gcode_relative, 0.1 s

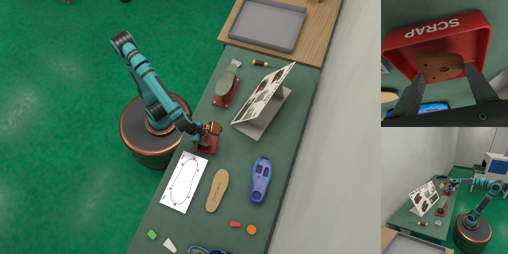R 508 -216 60, 53 6 -85, -11 99 0, 58. Base. Camera 750 -811 1588, -21 38 -90, 95 31 -9

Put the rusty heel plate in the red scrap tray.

G91 G1 X0.6 Y-0.2 Z-8.1 A0.0 B0.0 C0.0 S48.2
